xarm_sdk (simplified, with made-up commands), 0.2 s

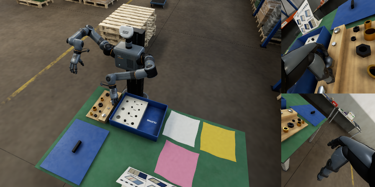R 429 -331 1060, 0 0 -100, 100 0 0, 96, tips 17 -13 122, 29 106 123, 6 107 125, -18 107 121. L 532 69 888, 0 0 -100, -76 -65 0, 28, tips 17 -16 108, 27 -77 109, 6 -44 75, -13 -40 67. Base. Camera 1229 587 1985, -61 -23 -76, -38 92 3
right.set_servo_cartesian([429.1, -331.2, 1059.5, 180.0, 0.0, 90.0])
right.set_gripper_position(850)
right.move_thumb(16.8, -12.7, 121.9)
right.move_index(29.1, 106.0, 123.5)
right.move_middle(5.6, 107.0, 124.6)
right.move_ring(-18.0, 106.8, 121.1)
left.set_servo_cartesian([532.0, 68.6, 887.8, 179.9, -0.2, -49.1])
left.set_gripper_position(249)
left.move_thumb(17.3, -15.8, 107.6)
left.move_index(26.7, -77.0, 108.8)
left.move_middle(5.6, -43.8, 74.8)
left.move_ring(-13.1, -40.2, 66.5)
base.move(0.0, 0.0, 0.0)

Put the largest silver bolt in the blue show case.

right.set_servo_cartesian([428.9, -330.9, 1059.6, 180.0, 0.0, 90.0])
left.set_servo_cartesian([532.1, 68.5, 883.7, 179.9, -0.3, -49.1])
left.move_thumb(17.3, -15.5, 107.5)
left.move_index(27.2, -76.6, 108.9)
left.move_middle(5.6, -43.9, 75.0)
left.move_ring(-13.1, -40.2, 66.6)
base.move(-0.1, 0.0, 0.0)
